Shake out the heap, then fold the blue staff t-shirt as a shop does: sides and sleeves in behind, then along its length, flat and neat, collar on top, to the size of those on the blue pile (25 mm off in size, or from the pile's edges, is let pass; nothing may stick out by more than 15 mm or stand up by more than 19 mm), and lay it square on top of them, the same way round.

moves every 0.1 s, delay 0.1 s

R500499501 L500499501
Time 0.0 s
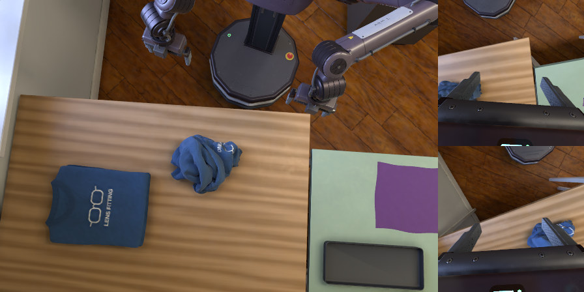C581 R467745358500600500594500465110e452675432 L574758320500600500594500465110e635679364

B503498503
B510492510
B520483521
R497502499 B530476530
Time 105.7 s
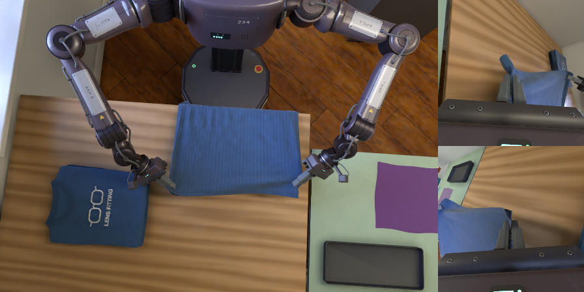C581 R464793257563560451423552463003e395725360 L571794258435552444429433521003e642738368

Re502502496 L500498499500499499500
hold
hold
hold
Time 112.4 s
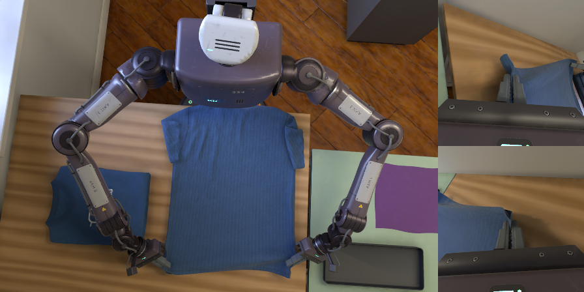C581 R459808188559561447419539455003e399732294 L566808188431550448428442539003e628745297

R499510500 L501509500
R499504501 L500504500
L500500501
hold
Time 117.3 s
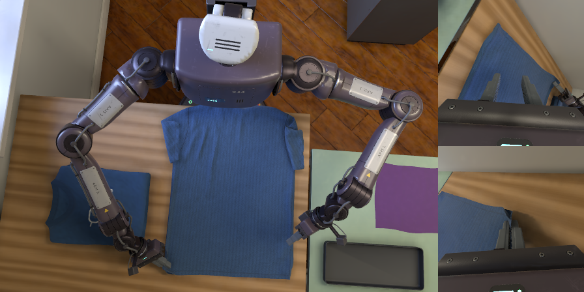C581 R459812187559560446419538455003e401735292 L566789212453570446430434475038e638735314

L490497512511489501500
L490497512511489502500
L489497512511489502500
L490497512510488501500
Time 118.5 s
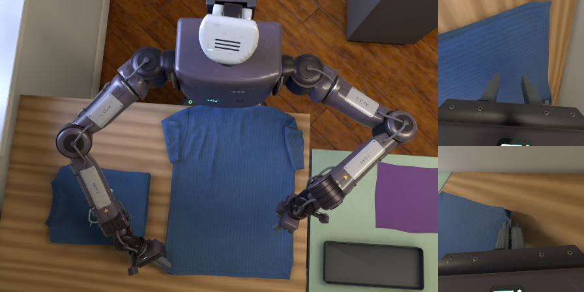C581 R459812187559560446419538455003e401735292 L552786228472590466465457417038e629732297

L490497512511488502500e490488487
L491497513511489502500e489487488
L490497513510489501500e490486489
L490497512510489501500e489487489
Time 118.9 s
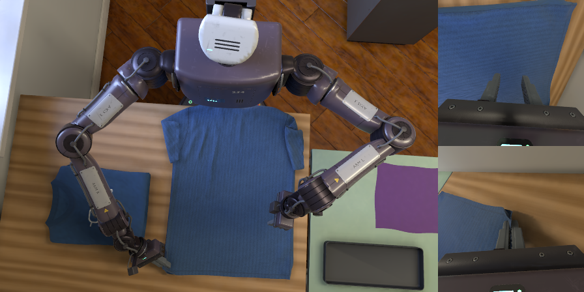C581 R459812187559560446419539455003e401735292 L548785233474594477482472406038e625726292

L490497512511489502500e488486490
L490497512511488502500e491488492
L490497512510488502500e491489493
L491497512510489502500e489488493
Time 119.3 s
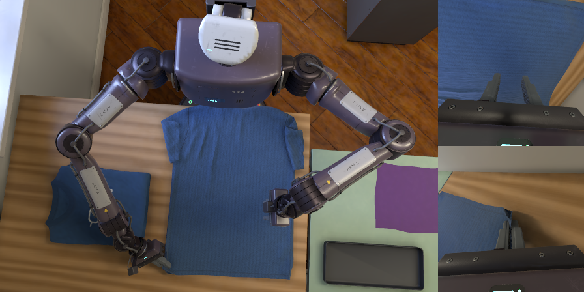C581 R459812187559560446419539455003e401735292 L543784238475596487500487401038e621720288

L490497512511489502500e491488494
L490497513511489502500e490489494
L490497513510489501500e491490495
L491497512510488502500e492489497
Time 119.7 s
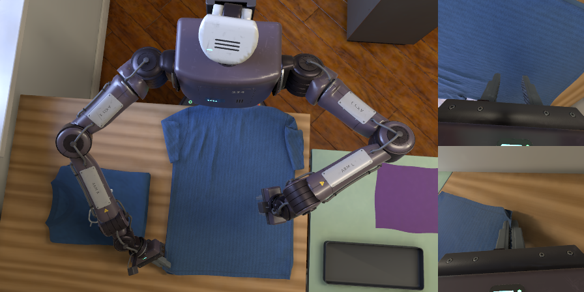C581 R459812187559560446419538455003e401735292 L538783243474596499518504402038e618715286

L490497512511488502500e494491497
L491497512511489502500e493493496
L490497512510489502500e495498496
L490497512510488502500e496503496
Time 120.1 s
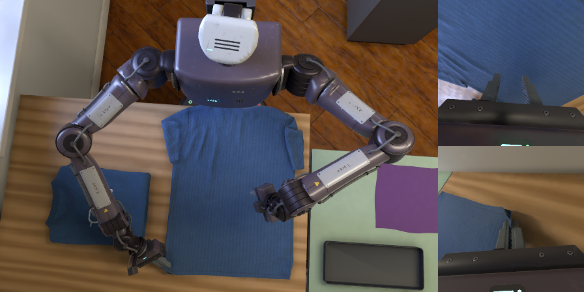C581 R459812187559560446419539455003e401735292 L534782248470595510535520409038e615710285

L490497513511489502500
L491497513511489502500
L491497512510488502500
L491497512510488502500
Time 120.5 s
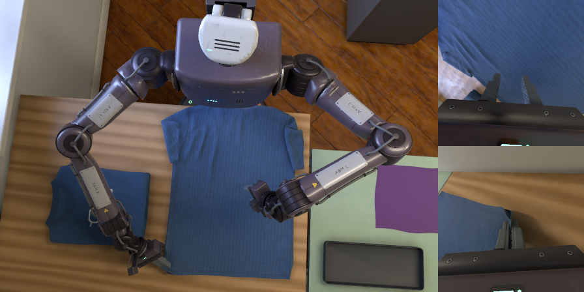C581 R459812187559560446419539455003e401735292 L529781253465592519550535421038e614712284

L490497513511489502500
L490498513511489502500
L490497512510489502500
L491497512510489502500
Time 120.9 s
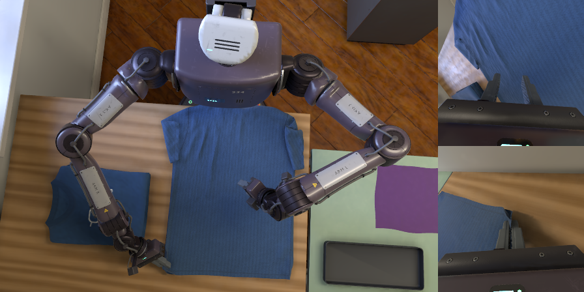C581 R459812187559560446419539455003e401735292 L525780258459587527561549438038e615716284

L493497510508491501500
L495498507506494501500
L497499504503497501500
L500500502
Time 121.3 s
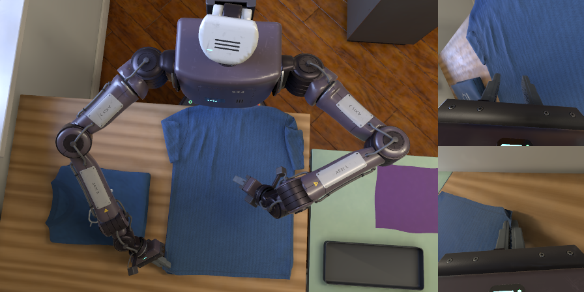C581 R459812187559560446419539455003e401735292 L521779262453582532568557453038e617719284

hold
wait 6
R500499501
hold
R498499501500501500500 B499499502
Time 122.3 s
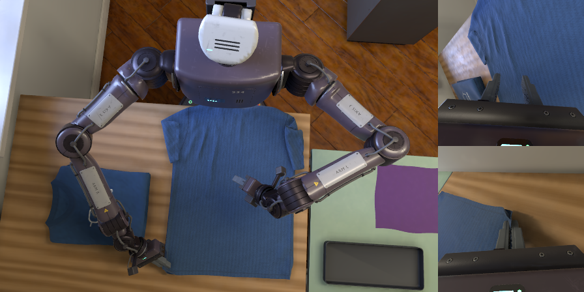C581 R459812187559560446419539455003e401735292 L521779262452582532568557454038e617719284

R497499502 B499499503
R497499502 L500500502 B499498504
R496499502500501500500 B499498505
R495499502500502500500 B499497507
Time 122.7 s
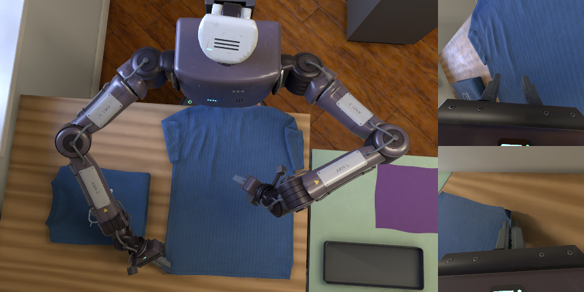C581 R458812187559560446419539455003e400735292 L522779263452582531568557455038e617719285

R494499502 B499497508
R493499502500502500500 B498496509
R491499503 B498496510
R491498504500502500500 B498495511
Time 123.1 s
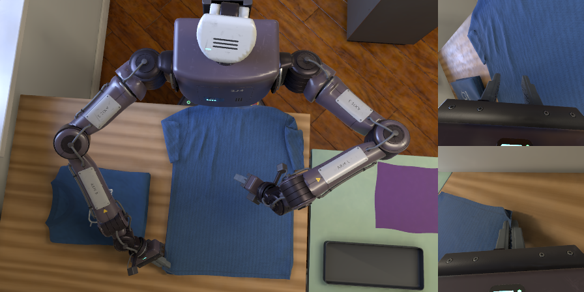C581 R458812187559560446419539455003e399735292 L523779263451582530569557457038e617719288

R491499503500503501500 B498495512
R490500503499503501500 B498495513
R489499504500503500500 B497494514
R488499504500503500500 B497494515
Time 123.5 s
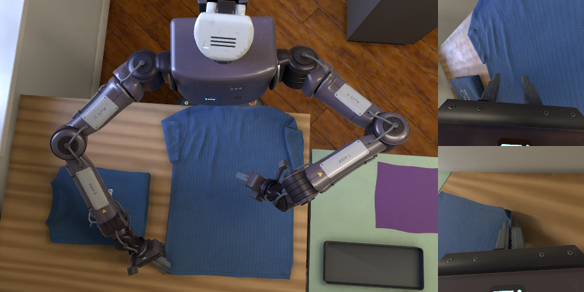C581 R458812187559560446419538455003e397734291 L524779265450582528571557459038e618719293

R487498504500503500500e497497503 B497494516
R487499504500503500500 B497493517
R486499504500504500500 B497492518
R484499504500504500500 B497492519
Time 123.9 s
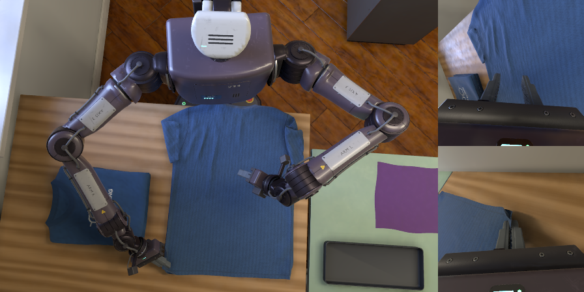C581 R458812187559561446419539455003e395733289 L526779267449582526573557463038e618719300

R484499504499504500500 B496492519
R485499505499504500500 B496492520
R484499505500504500500 B496492520
R483499505500504500500 B496491521
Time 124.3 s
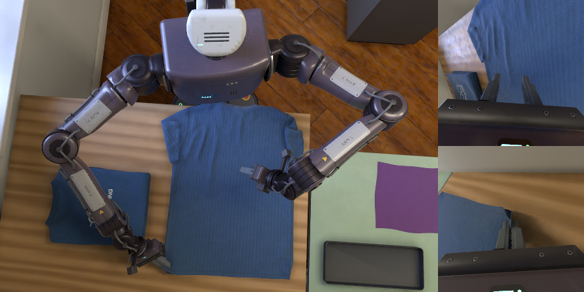C581 R458812187559560446419539455003e392733288 L528779270448582523575557467038e618719309

R482499505500505500500 B496491522
R482499505500505500500 B497491523
R483499505500504501500 B496491523
R482499505500504501500 B496490523
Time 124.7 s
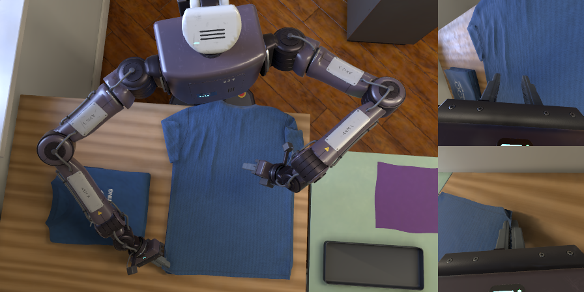C581 R458812187559560446419539456003e389733287 L530779273446582519577557473038e617719318

R482499506500505500500 B496490523
R481499505500505500500 B496490524
R481499505500505500500 B495490524
R481499506500505500500 B495490524
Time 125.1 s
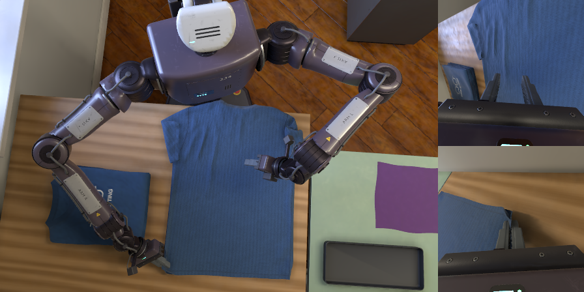C581 R458812187559561446419539455003e386733285 L532779277445582515579557479038e616719328

R481499506500505500500 B496490524
R481499505500505500500 B496490524
R481499505500505500500 B496490524
R481499506499505500500 B496490524
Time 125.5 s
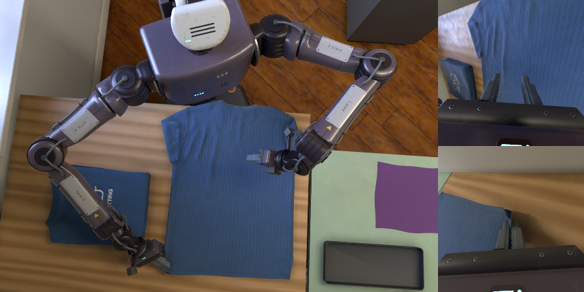C581 R458812187559560446419539456003e382734283 L534779281444582510581557485038e613719338

R481499506499505500500 B496490524
R481499506500505500500 B495490524
R481499505500505501500 B495490524
R482499505500504501500 B496491524
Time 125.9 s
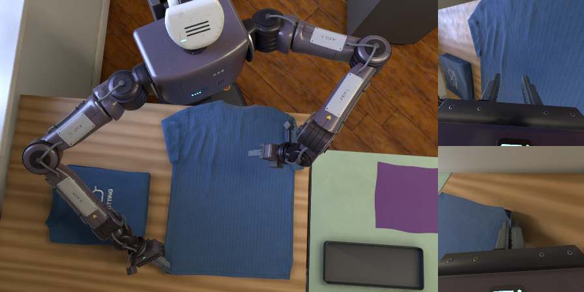C581 R458812187559560446419539456003e379734281 L535779284443582507581557490038e610719347

R482499505500504500500 B496491523
R483499505500505500500 B496491522
R482499506500505500500 B496491522
R482499505500504500500 B496491522
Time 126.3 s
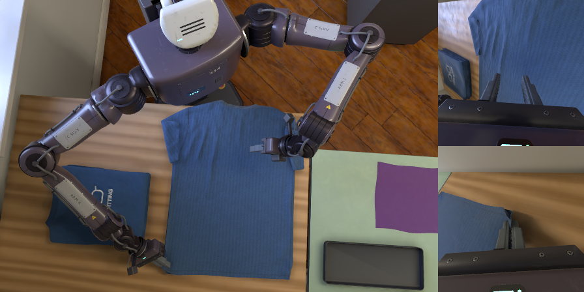C581 R458812187558560446419539456003e377734279 L536779289443582502582557497038e607719357

R484499505500504500500 B496491521
R484498505500504500500 B497491520
R484498504499504500500 B497492519
R486499504499504500500 B496492519
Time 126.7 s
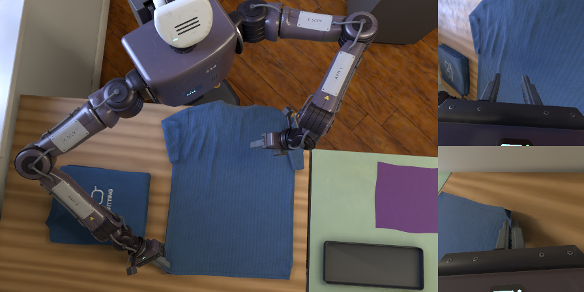C581 R458812187559560446419539456003e374734277 L537779292443582498582557502038e603719365

R486499505500504500500 B496493518
R486498505500504500500 B497493518
R487499504500503501500 B497493517
R488500503500503501500 B497493516
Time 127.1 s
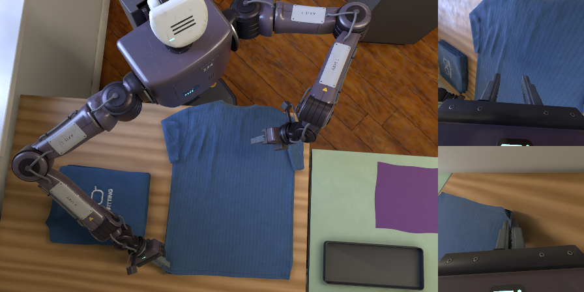C581 R458812187559560446419539456003e372734276 L537779296443582496582557506038e599719372

R488500504500503500500 B498494514
R489499504500503500500 B498495513
R490498503500502500500 B497495513
R491498503500502500500e497503507 B497495512
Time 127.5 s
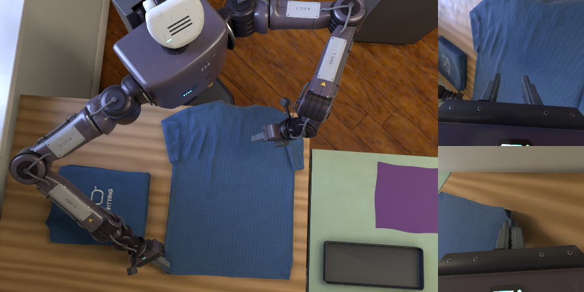C581 R458812187558561446419539456003e371734274 L538779298443582493581557510038e596719377

R492499503500502500500 B498495510
R492499502499502500500 B499496509
R493500503500502500500 B499497509
R495499503500502500500 B499497508
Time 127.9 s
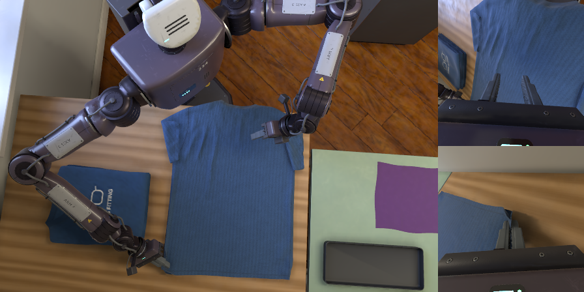C581 R458812187559560446419539455003e370735274 L538779300444582491581557513038e593719381

R496498503 B499497506
R496498502 B499498505
R496499501500501500500 B499499504
hold
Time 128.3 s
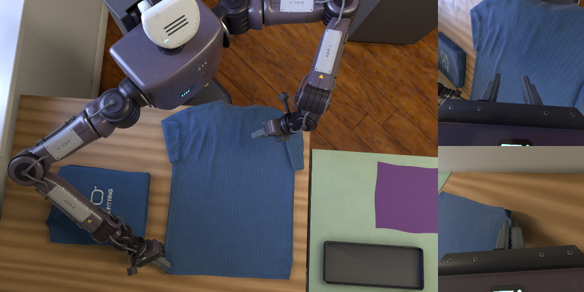C581 R458812187559560446419539455003e370735273 L538779301444582490581557515038e591719383

B500499501
hold
R499499501
hold
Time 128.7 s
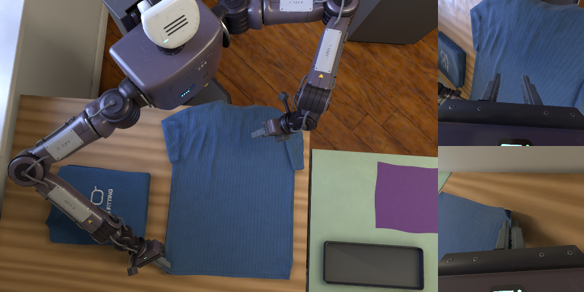C581 R458812187559561446419539455003e370735273 L538779301444582490581557515038e591719383

hold
hold
hold
L491501502500501501495
L480502502500503501500
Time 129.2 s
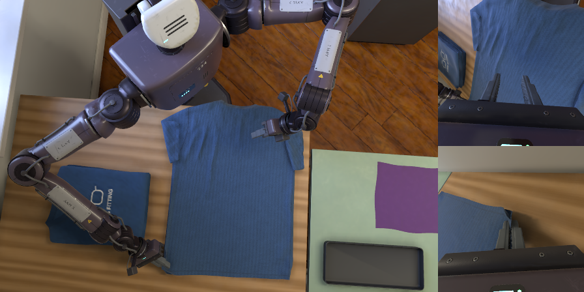C581 R458812187559561446419539455003e369735273 L537779301444582490581557515038e591719383

L470504503500504502500
L462507503499505503500
L460509503499506503500
L461510504500506503500
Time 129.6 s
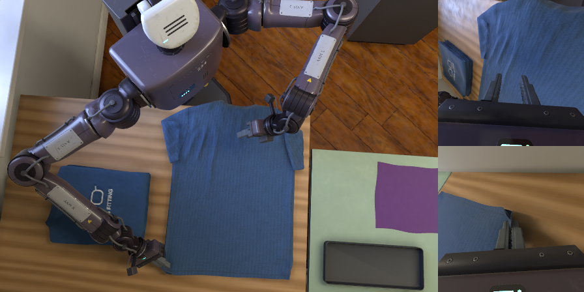C581 R458812187559561446419539456003e369735273 L523782302440580493580560509033e591722379

L462512504500506503500
L462513504499506503500e497507479
L463514504499506504500
L464514504500505504500
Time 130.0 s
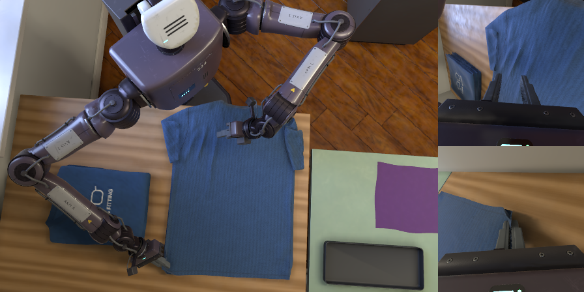C581 R458812187559561446419539455003e369735273 L506788303437577499577563501033e590726370

L465515504500505503500
L465516504499505502500
L466518503
L467519504500501501500
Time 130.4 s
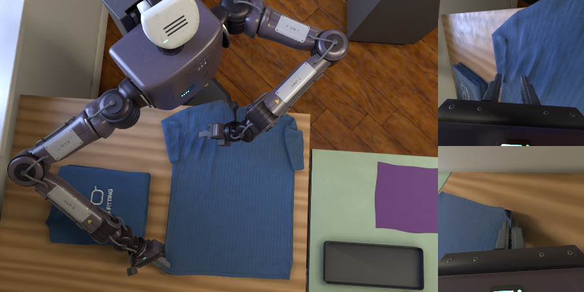C581 R458812187559561446419539456003e369735273 L490795304434575504575566495033e586732359

L468522505
L469524504e486515478
L475519504
L483514503
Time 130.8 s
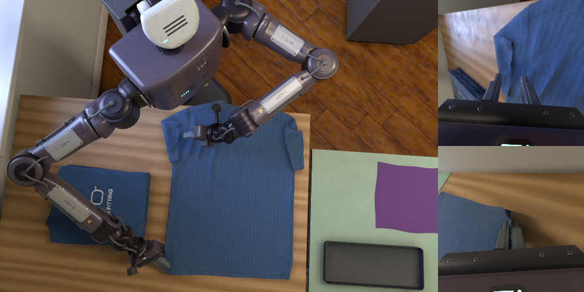C581 R458812187559560446419539455003e369735273 L475805305433574505574567495033e581739349

L492507502
hold
hold
hold
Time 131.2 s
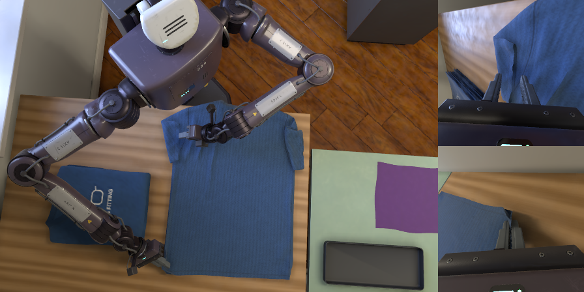C581 R458812187559561446419539455003e369735273 L472808305433574505574567495033e578742346

L500500501
hold
hold
L501500501
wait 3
L492505503
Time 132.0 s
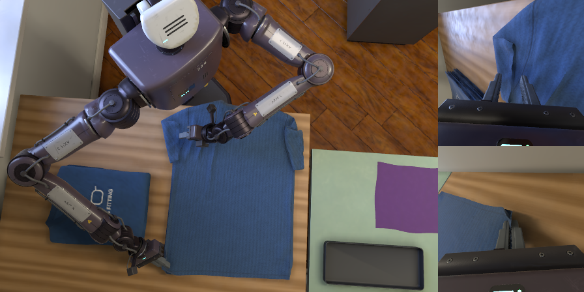C581 R458812187559561446419539455003e369735273 L473808305433574505574567495033e578742346

L484511504
L482513504
L484512504
L490507503
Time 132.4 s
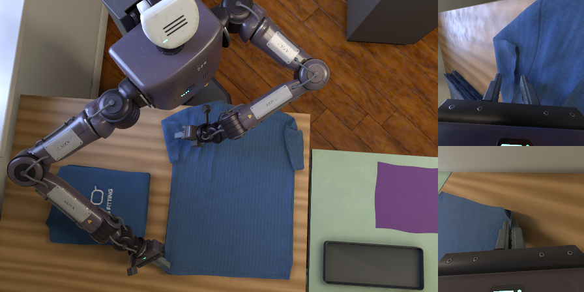C581 R458812187559561446419539455003e369735273 L467812306433574505574567495033e575746343

hold
hold
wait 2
L500501501
L500503501
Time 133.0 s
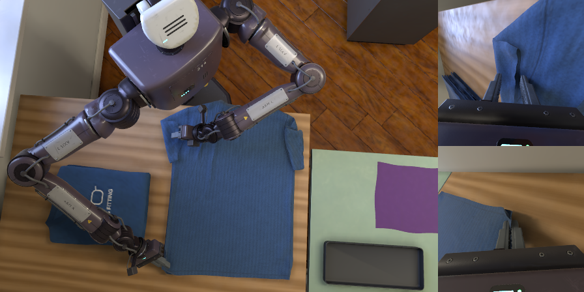C581 R458812187559561446419539455003e369735273 L464814307433574505574567495033e574747341

L500503501
L500499501
hold
hold
